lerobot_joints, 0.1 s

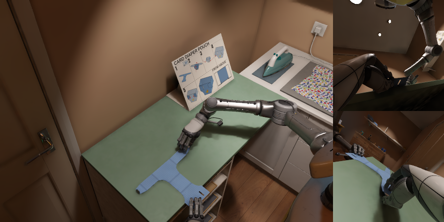R joints 55 46 -52 79 127 -58 -71, 666 -106 25, -1 44 -90, -2 90 44, 24, tips 15 31 135, 25 71 136, 6 70 135, -11 70 131. L joints -14 10 -6 102 147 -60 -126, 445 66 2, 65 -75 4, 6 0 -100, 0, tips 17 -43 134, 25 -55 136, 6 -56 135, -12 -54 132. Torso joints 679. Base. Camera 102 609 1190, 50 -50 -71, -71 -70 0
{"right_j1.pos": 55.1, "right_j2.pos": 45.8, "right_j3.pos": -52.3, "right_j4.pos": 79.3, "right_j5.pos": 126.8, "right_j6.pos": -57.5, "right_j7.pos": -70.6, "right_grip.pos": 23, "right_thumb_x.pos": 15.2, "right_thumb_y.pos": 30.6, "right_thumb_z.pos": 134.5, "right_index_x.pos": 25.0, "right_index_y.pos": 71.0, "right_index_z.pos": 135.7, "right_middle_x.pos": 6.3, "right_middle_y.pos": 69.7, "right_middle_z.pos": 135.3, "right_ring_x.pos": -11.1, "right_ring_y.pos": 70.4, "right_ring_z.pos": 131.3, "left_j1.pos": -13.7, "left_j2.pos": 9.6, "left_j3.pos": -6.2, "left_j4.pos": 102.2, "left_j5.pos": 147.2, "left_j6.pos": -59.9, "left_j7.pos": -125.6, "left_grip.pos": 0, "left_thumb_x.pos": 17.3, "left_thumb_y.pos": -43.0, "left_thumb_z.pos": 134.0, "left_index_x.pos": 24.9, "left_index_y.pos": -55.4, "left_index_z.pos": 135.8, "left_middle_x.pos": 6.2, "left_middle_y.pos": -55.7, "left_middle_z.pos": 134.8, "left_ring_x.pos": -12.1, "left_ring_y.pos": -54.1, "left_ring_z.pos": 132.4, "t1.pos": 679.1, "forward.pos": 0.0, "left.pos": 0.0, "turn_left.pos": 0.0}

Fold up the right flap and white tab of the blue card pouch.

{"right_j1.pos": 60.1, "right_j2.pos": 46.9, "right_j3.pos": -59.3, "right_j4.pos": 83.6, "right_j5.pos": 118.8, "right_j6.pos": -55.0, "right_j7.pos": -61.2, "right_grip.pos": 23, "right_thumb_x.pos": 14.9, "right_thumb_y.pos": 30.4, "right_thumb_z.pos": 133.8, "right_index_x.pos": 24.5, "right_index_y.pos": 70.3, "right_index_z.pos": 135.2, "right_middle_x.pos": 6.3, "right_middle_y.pos": 70.0, "right_middle_z.pos": 135.4, "right_ring_x.pos": -11.2, "right_ring_y.pos": 71.0, "right_ring_z.pos": 131.4, "left_j1.pos": -13.8, "left_j2.pos": 9.6, "left_j3.pos": -6.2, "left_j4.pos": 102.1, "left_j5.pos": 147.2, "left_j6.pos": -59.9, "left_j7.pos": -125.6, "left_grip.pos": 0, "left_thumb_x.pos": 18.3, "left_thumb_y.pos": -63.2, "left_thumb_z.pos": 126.1, "left_index_x.pos": 22.1, "left_index_y.pos": -43.1, "left_index_z.pos": 130.7, "left_middle_x.pos": 6.1, "left_middle_y.pos": -52.2, "left_middle_z.pos": 133.3, "left_ring_x.pos": -11.3, "left_ring_y.pos": -46.7, "left_ring_z.pos": 128.9, "t1.pos": 679.0, "forward.pos": 0.1, "left.pos": -0.1, "turn_left.pos": 0.0}
